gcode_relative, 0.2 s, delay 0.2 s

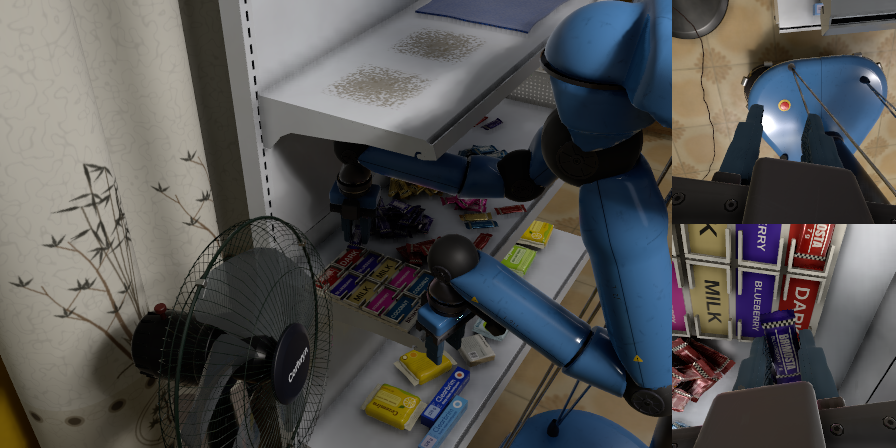R 579 -3 782, 5 -8 -100, 94 33 2, 27. L 268 195 784, 10 -14 -99, -26 -96 11, 36. Base. Camera -126 999 1669, 49 -65 -57, -82 -57 -5

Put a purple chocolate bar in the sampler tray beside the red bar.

T1 G91 G1 X-10.7 Y33.8 Z-16.3 A1.4 B0.6 C-7.6 S17.1
